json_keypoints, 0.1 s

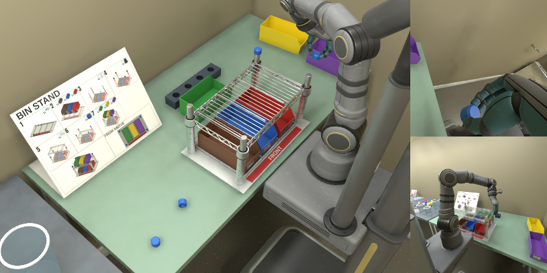R 289 -226 266, 1 -1 -100, -87 -50 -1, 18, tips 13 22 104, 17 54 105, 3 53 105. Base. Camera -201 884 1146, 44 -51 -74, -75 -66 1
{"arm": {"points": [287.4, -225.2, 385.8, 305.2, -216.3, 266.0, 271.9, -235.4, 265.7], "thumb": [12.6, 22.4, 104.3], "index": [17.5, 53.8, 105.1], "middle": [2.9, 52.9, 105.4]}, "base": [0.0, 0.0, 0.000]}

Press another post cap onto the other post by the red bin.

{"arm": {"points": [271.3, -175.5, 387.7, 281.9, -169.5, 267.8, 261.6, -181.4, 267.7], "thumb": [14.0, 42.0, 98.2], "index": [16.9, 42.0, 101.0], "middle": [3.5, 45.1, 102.2]}}
